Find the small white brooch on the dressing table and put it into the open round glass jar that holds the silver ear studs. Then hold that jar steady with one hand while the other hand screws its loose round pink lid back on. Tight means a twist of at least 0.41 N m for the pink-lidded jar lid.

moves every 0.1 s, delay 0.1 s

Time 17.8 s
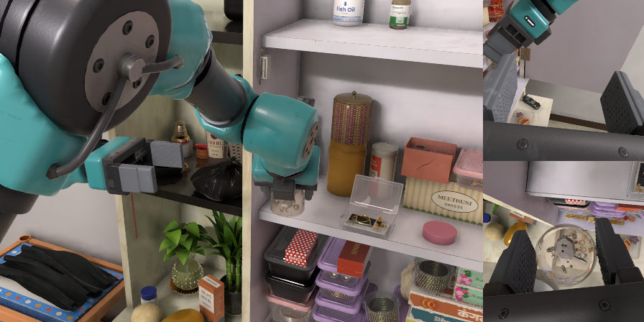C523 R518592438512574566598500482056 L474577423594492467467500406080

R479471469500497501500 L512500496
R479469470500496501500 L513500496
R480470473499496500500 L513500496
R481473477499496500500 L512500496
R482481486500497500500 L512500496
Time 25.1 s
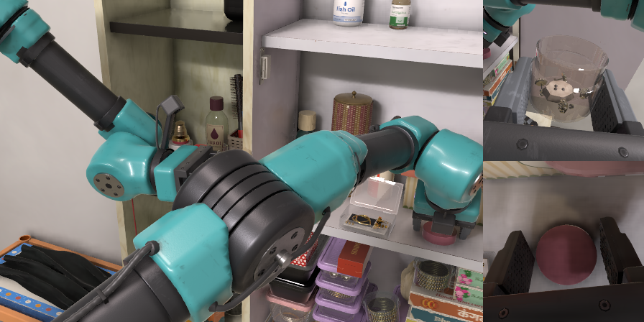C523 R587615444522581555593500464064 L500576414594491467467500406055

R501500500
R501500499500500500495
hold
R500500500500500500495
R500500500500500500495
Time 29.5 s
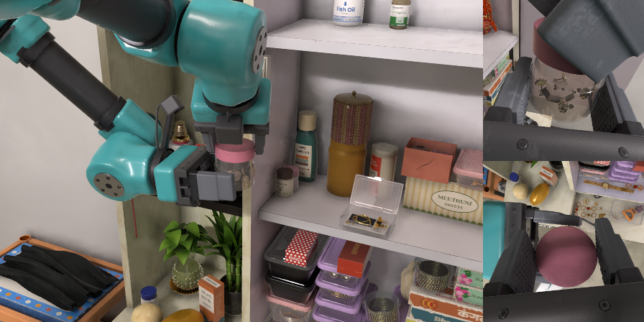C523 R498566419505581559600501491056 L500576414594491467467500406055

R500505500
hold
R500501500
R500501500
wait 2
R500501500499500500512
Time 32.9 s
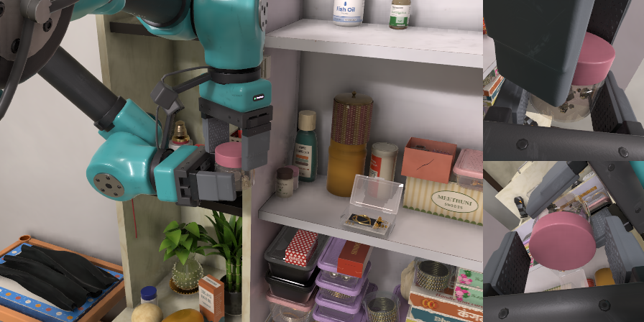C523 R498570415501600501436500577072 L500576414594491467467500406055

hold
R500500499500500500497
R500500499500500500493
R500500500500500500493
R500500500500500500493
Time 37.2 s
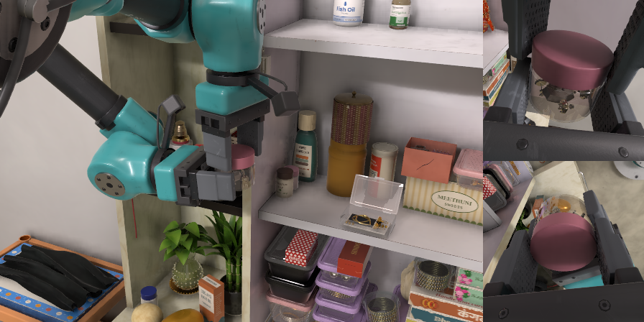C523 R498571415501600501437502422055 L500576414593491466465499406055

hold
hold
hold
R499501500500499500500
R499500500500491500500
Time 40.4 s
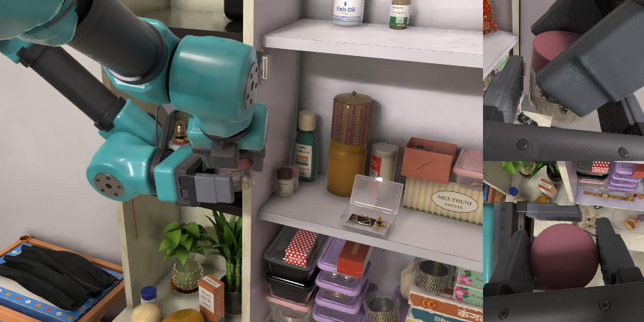C523 R498571418509574566599500486057 L500576414594490467467500406073

L498500501500500500504
L493500502
R501500499 L486500505
R503499498 L479500507
R506499499 L471500509
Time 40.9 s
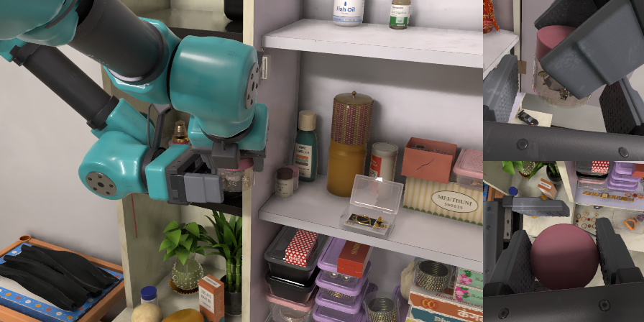C523 R499571418509574566599500486057 L496576415594490467467500406078

R511500499 L466500512
R514505504 L464500513
R515512512 L463500512
R516520521 L468500510
R516525526 L478500507
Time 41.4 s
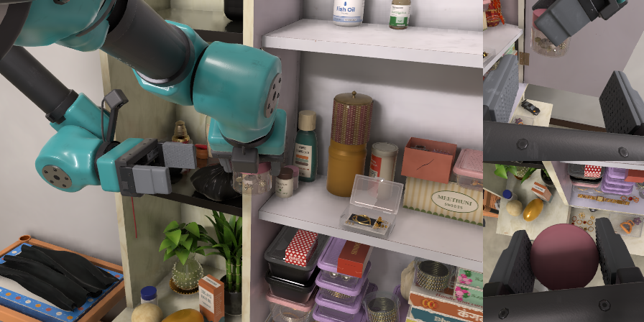C523 R505575422509574566599500486057 L477576422594490467467500406078

R517528529 L488500505
R519529529
R521531529500501500500
R522532530500502500500
R524532530 L500500500
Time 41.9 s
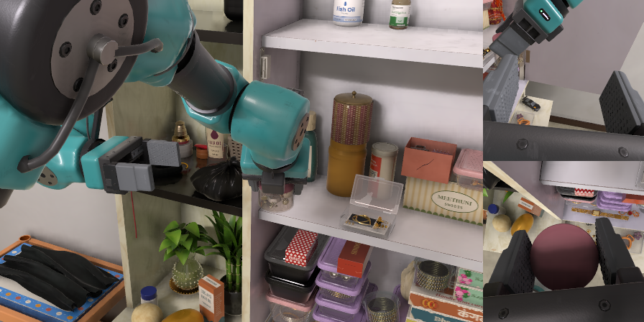C523 R516591438510575566599501485057 L472576423594491467467500406078

R525531528501502499500
R523528528
R520521529500501500500
R517514528
R514507527
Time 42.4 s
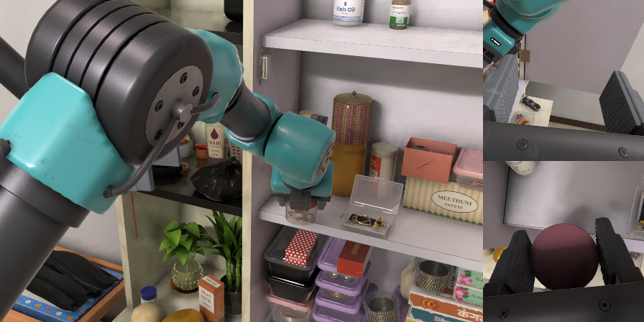C523 R528606454511575566599501483057 L472576423594491467467500406078

R512503525
R510503521
R507503515
R503504508
R501503503
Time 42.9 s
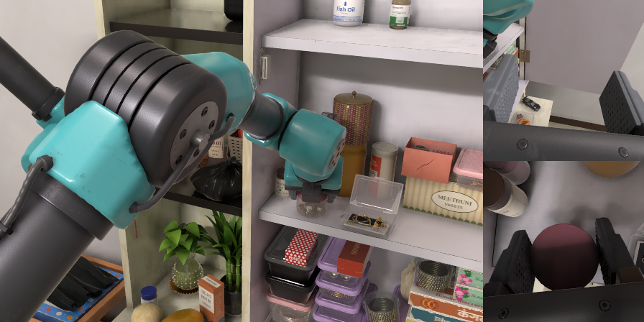C523 R534609465511575566598500483057 L472576423594491467467500406078

R501503501
hold
hold
R500500500
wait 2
R500500500500500500515
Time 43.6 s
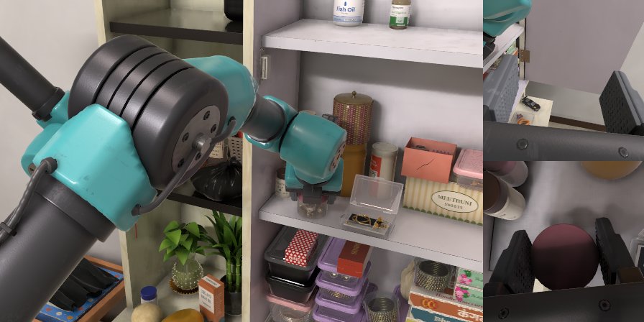C523 R534610465511574566598500483057 L472576423594490467467500406078

hold
hold
hold
R499499497
R498497492
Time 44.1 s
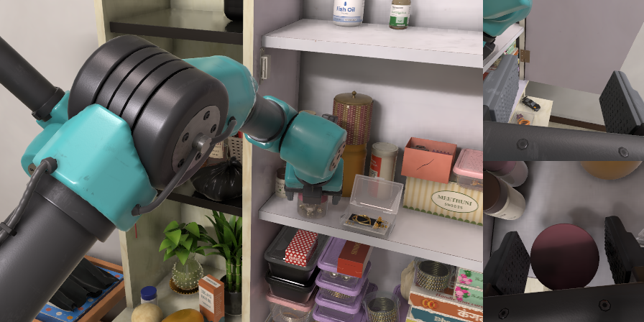C523 R534610465511575566598500483072 L472576423594491467467500406078

R496495485
R495493476
R495489469
R497488463
R499488460
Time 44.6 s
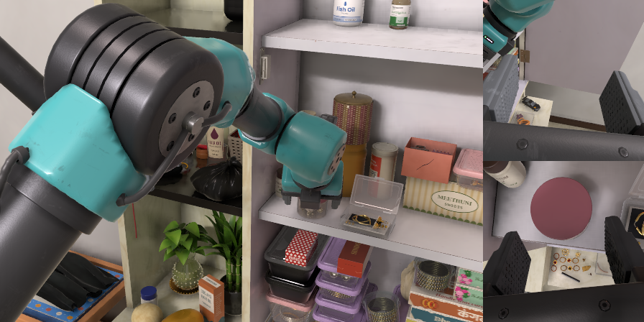C523 R532605453512574566598500483072 L472576423594490467467500406078

R501489458
R501490462
R502493473
R501496484
R500499494
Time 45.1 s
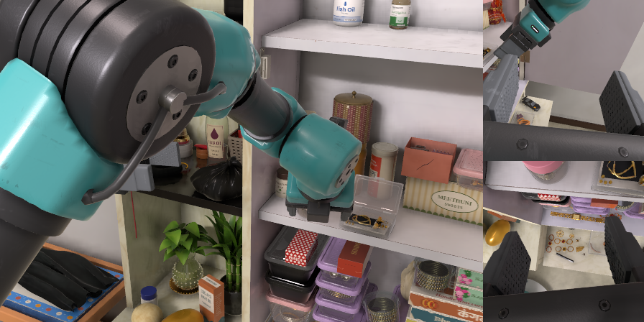C523 R532600434512574566598500482072 L472576423594490467467500406078

hold
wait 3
R500499500
hold
hold
hold
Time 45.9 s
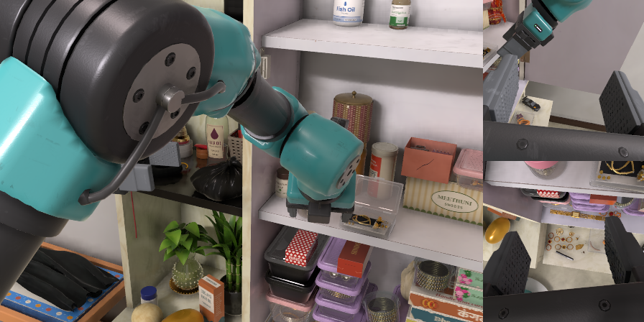C523 R532600433511575566598500483072 L472576423594491467467500406078

hold
hold
hold
hold
hold
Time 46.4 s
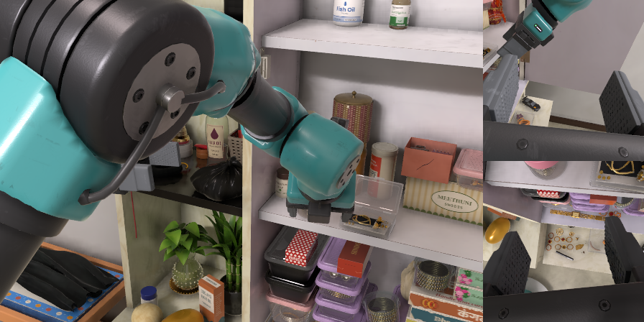C523 R532600433511575566598500483072 L472576423594490467467500406078

hold
hold
hold
hold
hold
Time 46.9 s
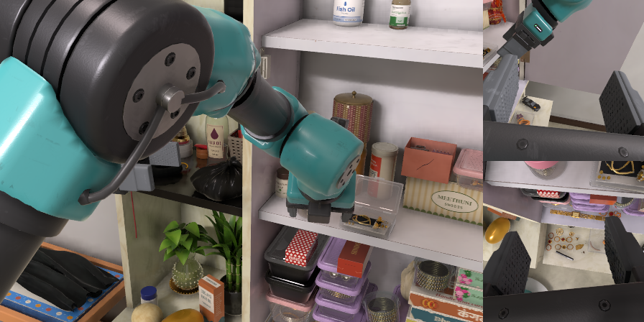C523 R532600433511575566598500483072 L472576423594491467467500406078

done
